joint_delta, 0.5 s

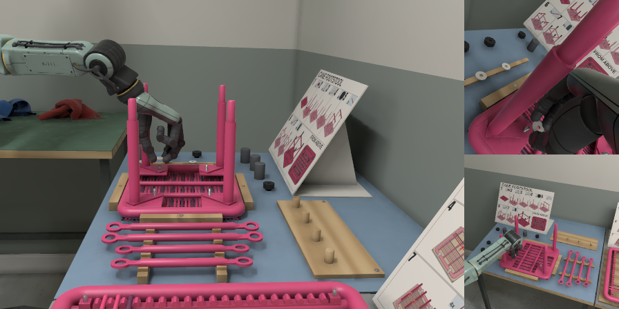R joints 3 -10 101 24 -62 -42, 479 70 72, 0 0 -100, 83 55 0, 12, tips 19 39 148, 31 72 150, 8 69 150, -13 51 69. Torso joints 826. Base. Camera 834 -947 372, -16 95 -27, 98 18 3

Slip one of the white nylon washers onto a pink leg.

R487498476501527497488t500505499i499497499m500497499r500500500 B500500500
